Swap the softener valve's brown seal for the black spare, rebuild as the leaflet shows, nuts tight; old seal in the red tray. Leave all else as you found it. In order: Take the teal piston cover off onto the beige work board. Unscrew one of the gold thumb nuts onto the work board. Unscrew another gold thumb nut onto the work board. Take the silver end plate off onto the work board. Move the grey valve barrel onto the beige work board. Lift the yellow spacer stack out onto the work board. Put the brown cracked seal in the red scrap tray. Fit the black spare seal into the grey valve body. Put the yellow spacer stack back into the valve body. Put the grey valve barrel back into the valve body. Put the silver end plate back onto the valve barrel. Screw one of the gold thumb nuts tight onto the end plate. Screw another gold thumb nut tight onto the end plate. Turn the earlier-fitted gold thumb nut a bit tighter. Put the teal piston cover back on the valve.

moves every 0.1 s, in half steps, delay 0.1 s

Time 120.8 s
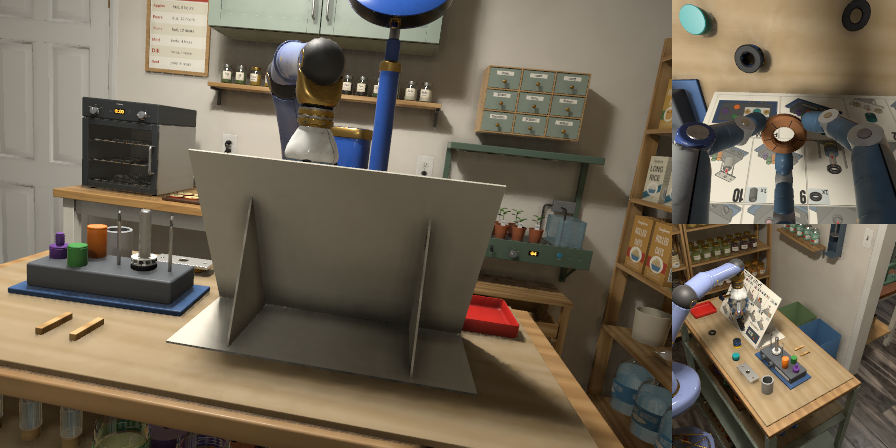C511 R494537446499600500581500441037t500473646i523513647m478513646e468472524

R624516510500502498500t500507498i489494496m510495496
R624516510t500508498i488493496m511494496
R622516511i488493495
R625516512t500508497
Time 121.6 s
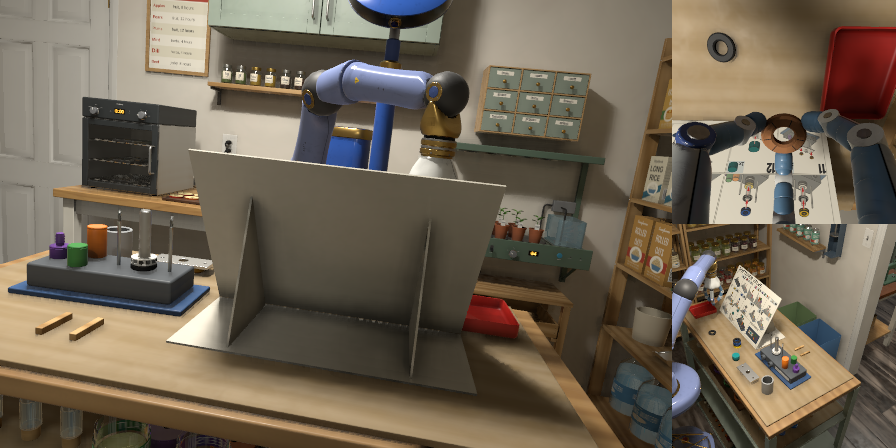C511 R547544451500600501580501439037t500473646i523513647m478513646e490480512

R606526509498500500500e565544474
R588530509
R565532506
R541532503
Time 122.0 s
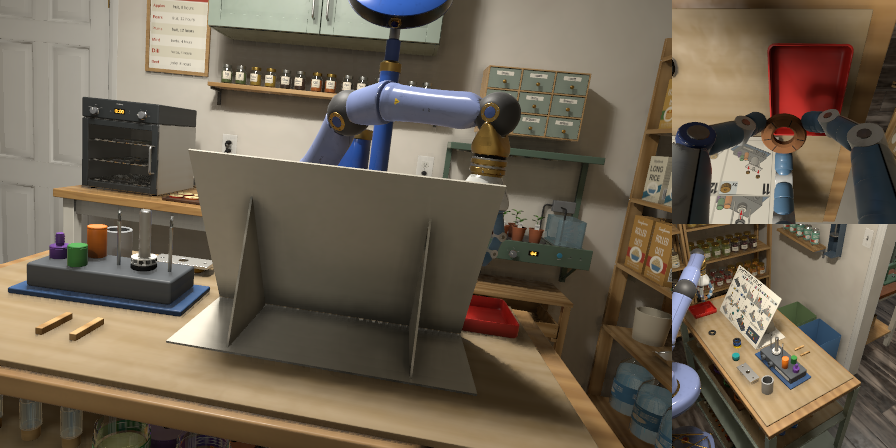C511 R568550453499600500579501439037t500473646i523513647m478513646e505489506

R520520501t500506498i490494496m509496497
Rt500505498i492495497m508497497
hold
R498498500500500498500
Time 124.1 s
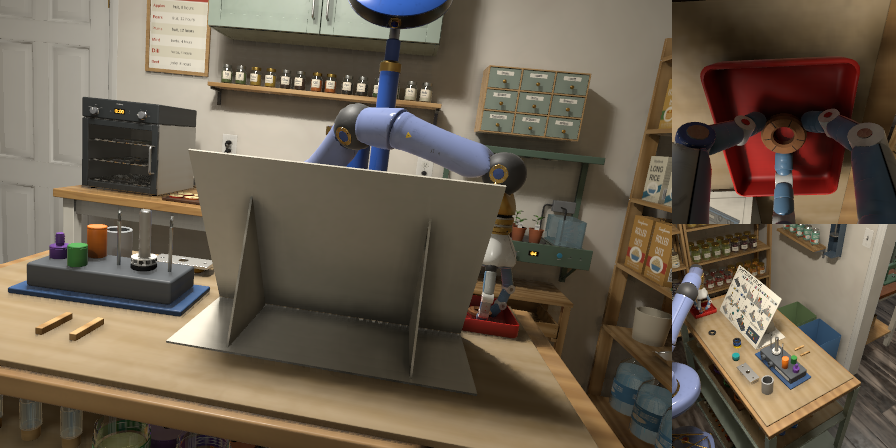C511 R574573455501600500576500435037t500473646i523513646m478513646e509496502

hold
Rt500507498i490494497m509496497
Rt500503499i496498499m504498499
Rt500499500i501500500m499500500
Rt500499500i501501500
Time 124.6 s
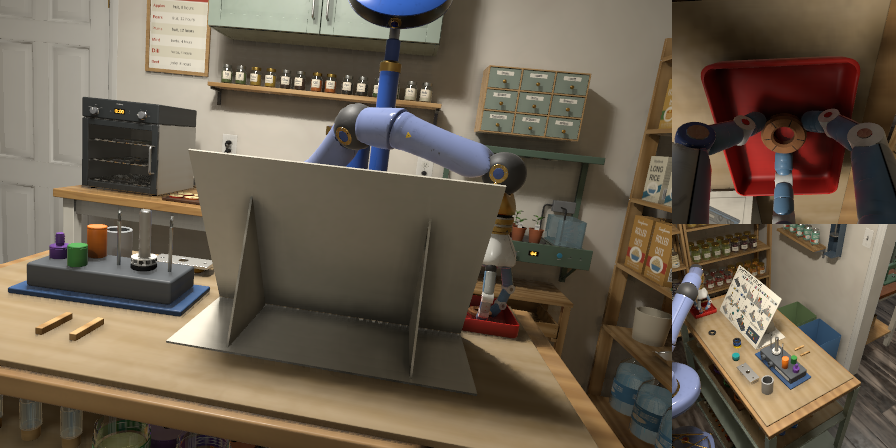C511 R574573454500600500576500435038t500472646i524513647m477513647e509496502

Rt500498500i502501500m499501500
Rt500498500i502501500m498501500
Rt500497500i503502500m497502500
Ri504502500m497502500
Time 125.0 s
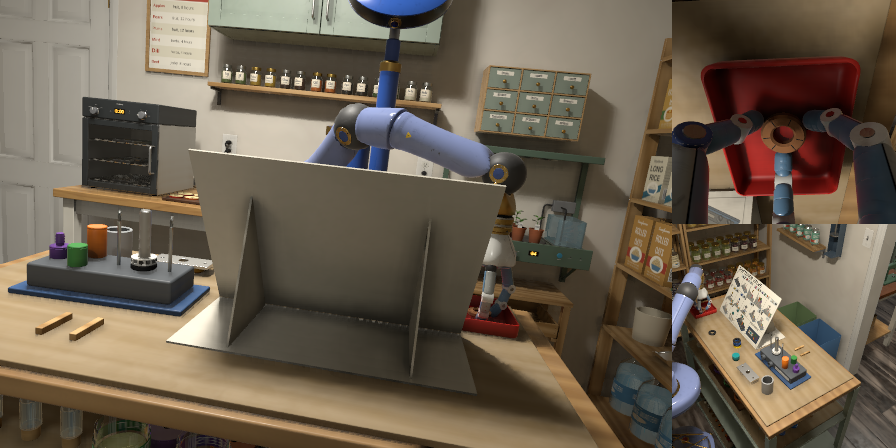C511 R574573454500600500576500435042t500470646i525514646m475514646e509496502

Rt500499500m497502500
Ri503502500m498502500
R500498500t500501500
R500478500
R498454500m499501500
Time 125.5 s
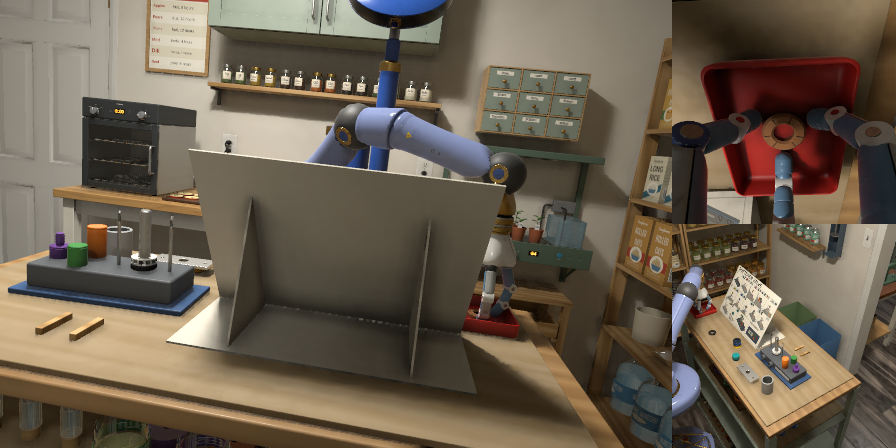C511 R574573454500600500576500435048t500468646i529516646m472516646e509496502

R486450504t500499500i499500500m499500500
R473460507
R449472514t500498500
R426478523
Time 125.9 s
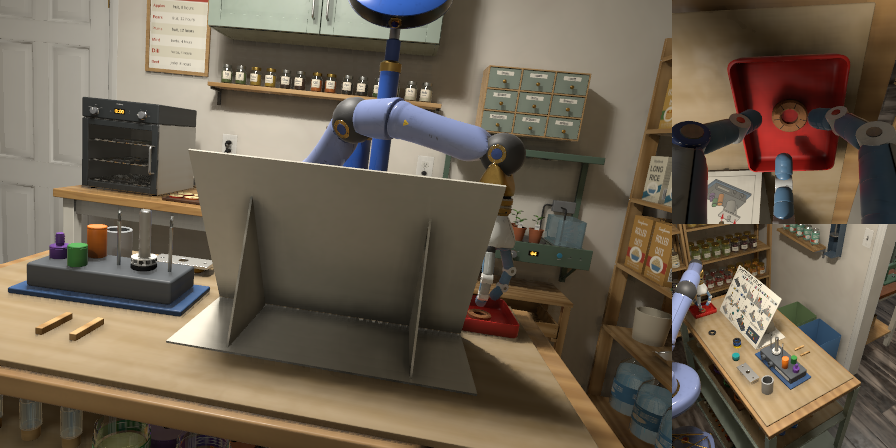C511 R572564455500600500576500435049t500468646i529517646m472516646e507492504

R407482530
R395486533
R389492534
R390494536
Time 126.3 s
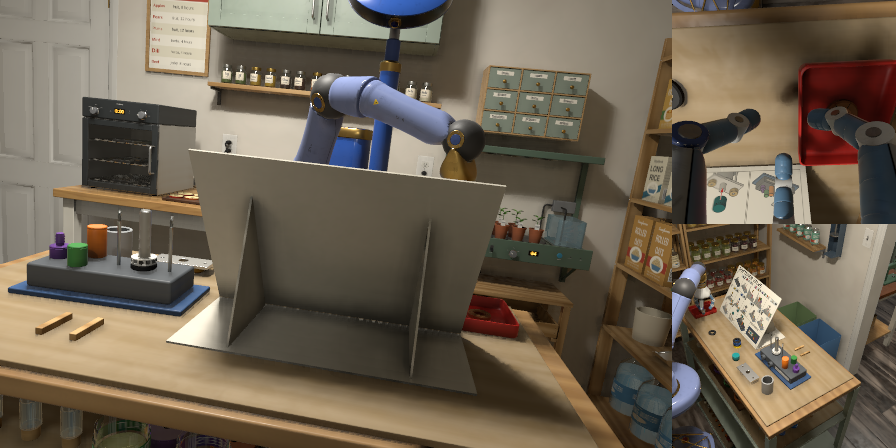C511 R553561461501600499576499435050t500467646i528517646m471516646e493479513

R393498534
R403502530
R419510526
R434516520e476484533
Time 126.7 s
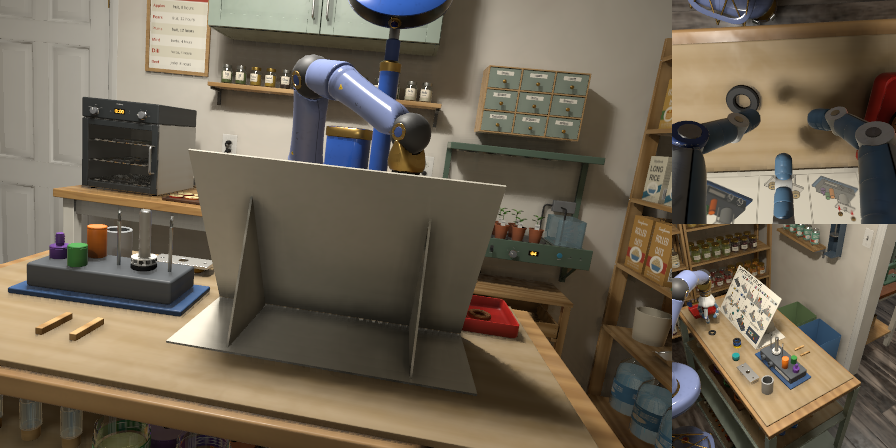C511 R531560467501600499576499435050t500467646i528517646m471516646e482470526

R455522514e482494514
R475526507
R490520503
R496508501
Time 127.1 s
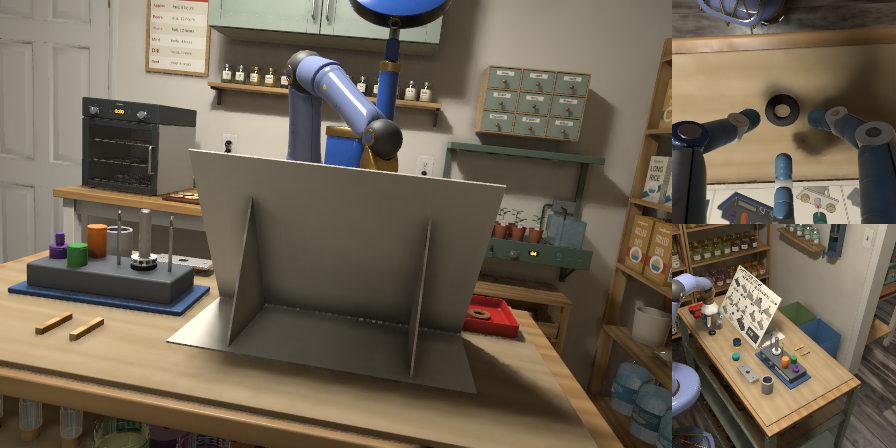C511 R521565471501600500576499435050t500467646i528517646m471516646e478468531

hold
hold
R502512502
R502524504
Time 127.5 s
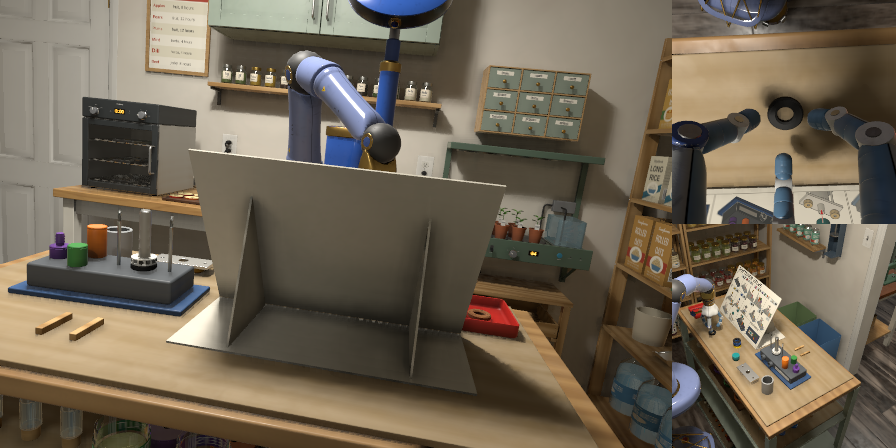C511 R521567471500600500576500435050t500467646i528517646m471516646e478468530

R502532502
R500534502
R500528500
R500518500
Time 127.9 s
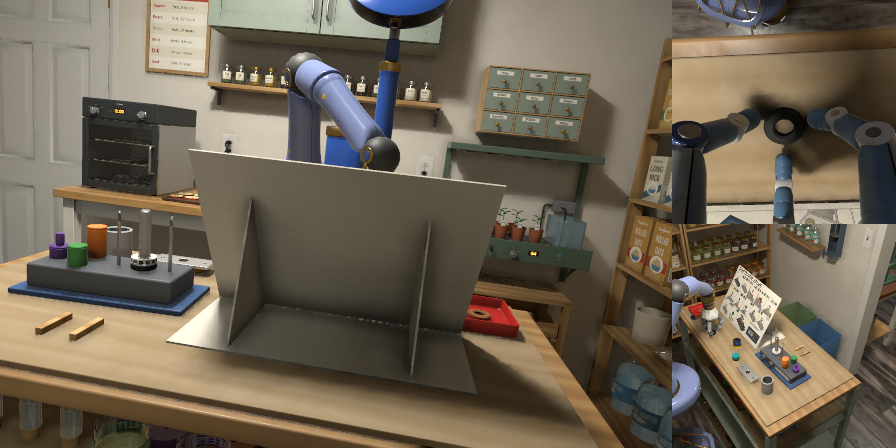C511 R521573471500600500576500435050t500467646i528517646m471516646e478470527

R500508500
hold
hold
Rt500504500i497498500m504499500
hold
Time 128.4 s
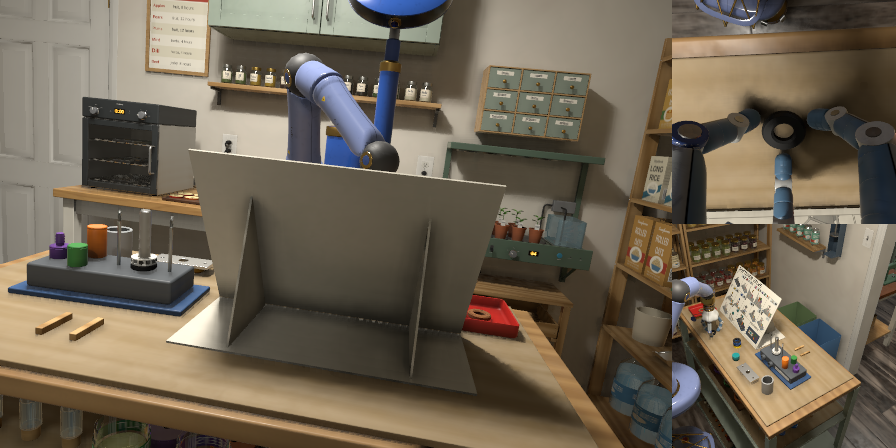C511 R521574471500600500576500435049t500468646i528516646m472516646e478470526

Rt500504500m504498500
Rt500504500i497498500m504498500
Rt500504501i497498501
Rt500504500i497498500m503498500
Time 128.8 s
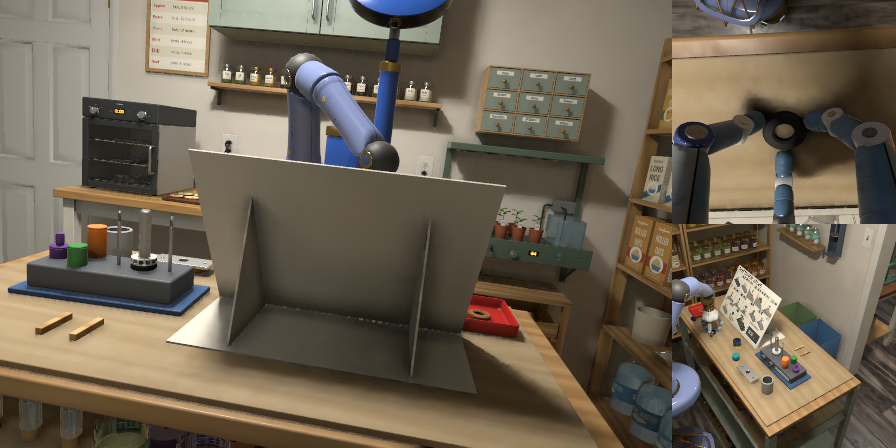C511 R521574471500600500576500435041t500472646i525514646m476514646e478470526

Rt500505500i496498500m503498500
R500502500t500502500i499499500m501500500
Rt500504499i496498499m503498499
R500502500
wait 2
R500490500
R498480500
R485468496m504498499
